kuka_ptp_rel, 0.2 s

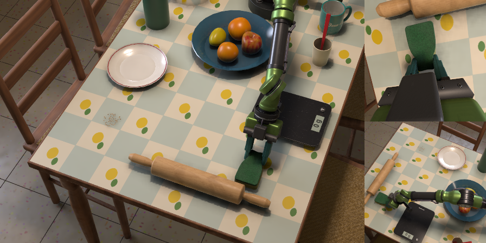R joints -22 63 -12 55 -9 42 7, 653 168 773, 47 -1 -88, 0 -100 1, 40. Camera 1575 419 2180, -54 -28 -79, -40 91 -5

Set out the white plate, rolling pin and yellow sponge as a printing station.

GRIP(37.6)
